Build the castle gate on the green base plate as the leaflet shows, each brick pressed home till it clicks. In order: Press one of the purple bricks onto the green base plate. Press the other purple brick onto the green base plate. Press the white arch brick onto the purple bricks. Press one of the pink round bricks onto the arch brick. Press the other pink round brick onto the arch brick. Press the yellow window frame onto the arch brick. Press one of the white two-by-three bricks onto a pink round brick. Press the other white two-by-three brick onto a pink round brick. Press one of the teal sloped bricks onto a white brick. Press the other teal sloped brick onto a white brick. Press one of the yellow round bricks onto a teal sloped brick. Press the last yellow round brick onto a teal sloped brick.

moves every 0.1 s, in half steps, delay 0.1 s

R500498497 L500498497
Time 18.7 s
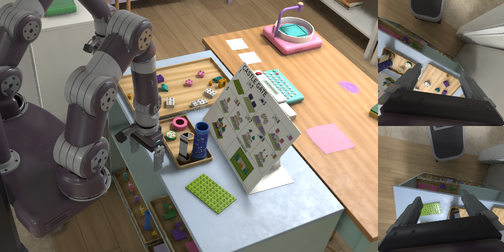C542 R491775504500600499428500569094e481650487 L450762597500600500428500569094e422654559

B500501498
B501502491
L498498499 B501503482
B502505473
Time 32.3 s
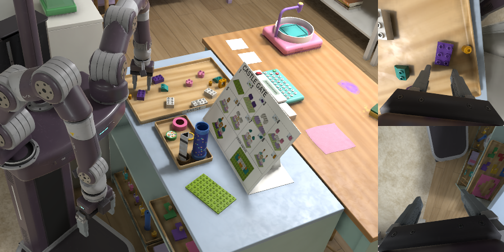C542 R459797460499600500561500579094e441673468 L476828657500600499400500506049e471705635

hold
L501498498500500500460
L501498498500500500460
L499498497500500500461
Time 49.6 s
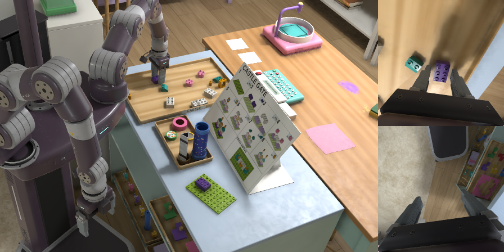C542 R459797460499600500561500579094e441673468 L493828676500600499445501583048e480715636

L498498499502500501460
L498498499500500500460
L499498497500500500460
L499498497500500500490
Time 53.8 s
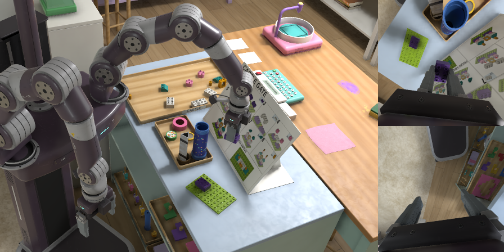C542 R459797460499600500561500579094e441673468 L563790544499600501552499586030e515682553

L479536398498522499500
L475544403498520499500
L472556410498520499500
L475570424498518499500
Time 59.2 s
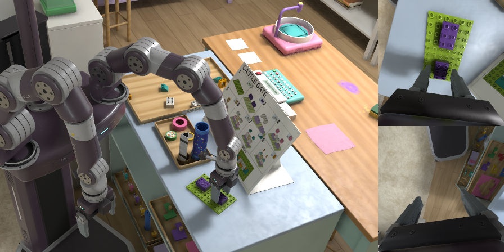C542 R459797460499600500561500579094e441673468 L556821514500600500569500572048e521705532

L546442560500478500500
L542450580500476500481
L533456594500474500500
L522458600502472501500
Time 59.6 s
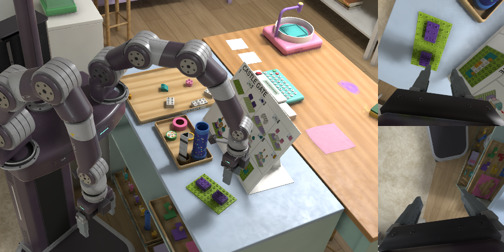C542 R459797460499600500561500579094e441673468 L566810528500600499556501583032e523698544

L510462602502472501500
L501468605502472501500
L492472606502470501500
L486474606502470501500
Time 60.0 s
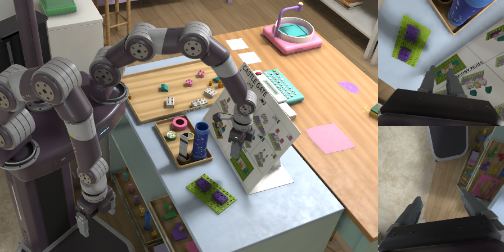C542 R459797460499600500561500579094e441673468 L568802551499600499538501593029e522691558

L479476605502472501500
L475480606503472499500
L471482605503470499500
L467486605502470501500
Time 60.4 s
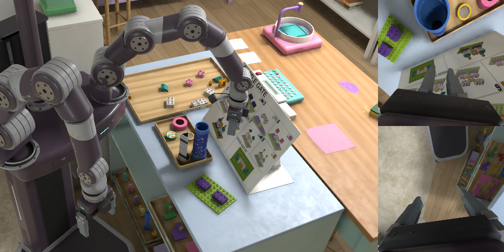C542 R459797460499600500561500579094e441673468 L564798574500600500516500599029e518686571

L463490604502470501500
L461492603502470501500
L461494603502470501500
L459500602502470501500
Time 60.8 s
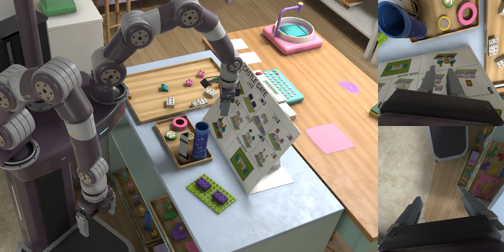C542 R459797460499600500561500579094e441673468 L556796596500600499493501600029e513684584

L457506601502470501500
L455512601502470501500
L456520599502472501500
L459530598502472501500
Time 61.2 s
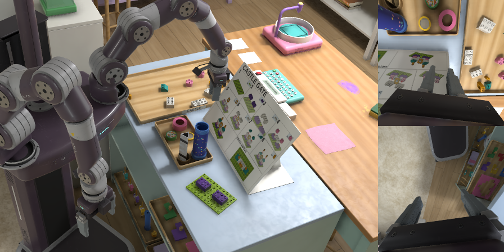C542 R459797460499600500561500579094e441673468 L548798618500600499471501596029e509687598

L462548588502474501500
L466560577502478501500
L476560553503484499500
L485554528503490499500
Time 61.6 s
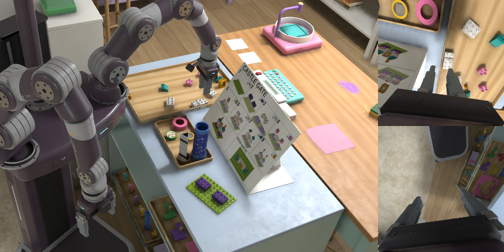C542 R459797460499600500561500579094e441673468 L540809636499600499455501589029e508697609

L492540510
L497524501
L498510499
L498502499
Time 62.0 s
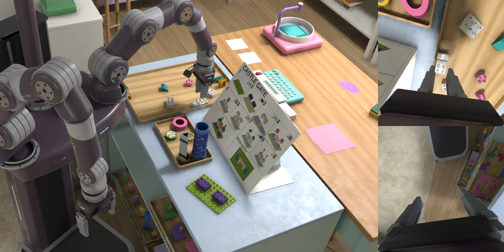C542 R459797460499600500561500579094e441673468 L539816639499600500452500588029e509702611

hold
hold
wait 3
L497514501
L496530500
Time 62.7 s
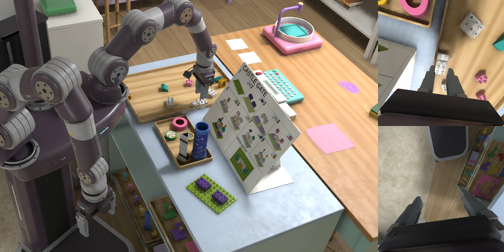C542 R459797460499600500561500579094e441673468 L539817639500600500452500588029e509702611

L496534499
L498530499
L498522499
L498512499
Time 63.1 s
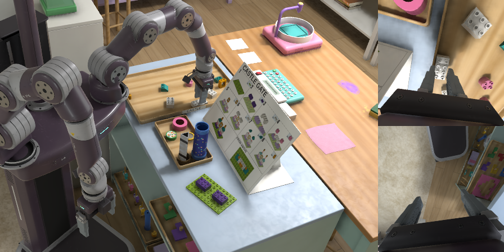C542 R459797460499600500561500579094e441673468 L539825639499600500452500588029e510709613

L498504499
hold
hold
L498498499500500500470
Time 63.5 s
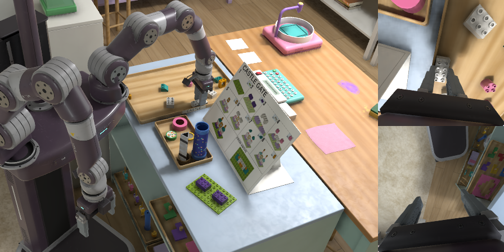C542 R459797460499600500561500579094e441673468 L539826639500600500452500588029e510710613

hold
hold
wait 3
L498476499
L498450499
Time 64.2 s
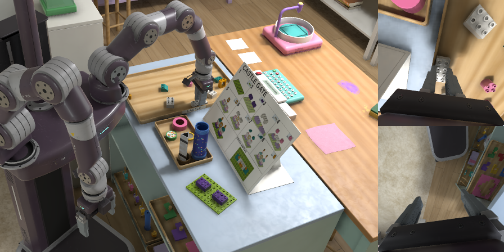C542 R459797460499600500561500579094e441673468 L539825639499600500452500588025e510708613

L497426497
L499410491
L501404475497506501500
L504406456497514501500
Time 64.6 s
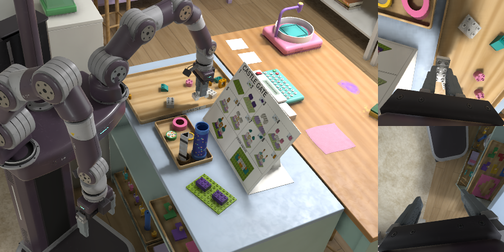C542 R459797460499600500561500579094e441673468 L539808638500600500453500588025e506694608

L508416439499518502500
L512428423499522502500
L518442413497526501500
L523450406497528501500
